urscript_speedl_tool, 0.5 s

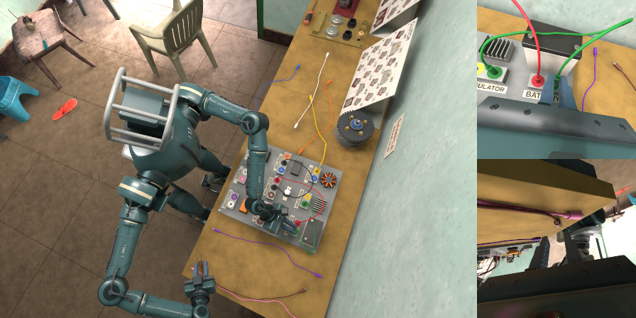R -260 1191 8, -14 58 80, -98 0 -18, 27. L 113 1156 145, 70 64 -33, -42 -1 -91, 10. Base. Camera 1231, -8 93 36, 100 9 0

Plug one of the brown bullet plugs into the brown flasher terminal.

speedl(in_tool([0.005, 0.002, 0.004, 0.00, -0.01, 0.02]), a=5) # right
rq_move(215) # right
speedl(in_tool([-0.005, 0.001, 0.003, 0.01, 0.00, -0.01]), a=5) # left
rq_move(255) # left
set_base([0.000, 0.000, 0.000])
